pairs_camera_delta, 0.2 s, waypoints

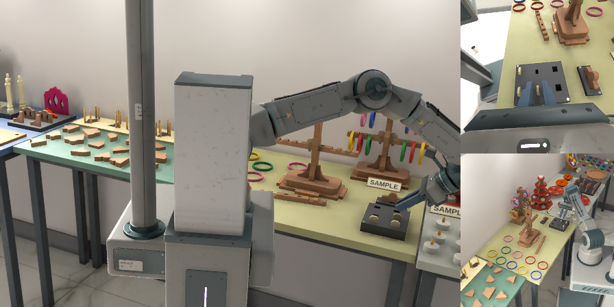R 476 142 1401, -70 50 51, 40 -31 86, 19. Base. Camera 692, 4 -93 -36

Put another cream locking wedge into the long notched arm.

position x=-1 y=+6 z=+2 rotation rx=+0.0 ry=+0.0 rz=-0.1 | base forward=+0 left=+0 turn_left=+0.0
